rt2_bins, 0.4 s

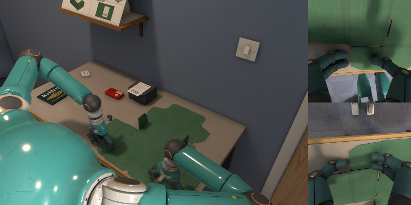R 368 -161 3, 1 14 -99, -1 99 13, 49, tips 0 -33 129, 12 32 131, -12 32 131. L 367 171 3, 0 -14 -99, 0 -99 14, 48, tips 0 33 129, 12 -32 130, -12 -32 130. Base. Camera -147 -479 871, 64 47 -61, 60 -80 2

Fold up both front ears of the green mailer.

0 128 136 129 128 128 128 157 128 128 128 128 128 128 128 128 128 128 120 129 128 128 128 157 128 128 128 128 128 128 128 128 128 128 128 128
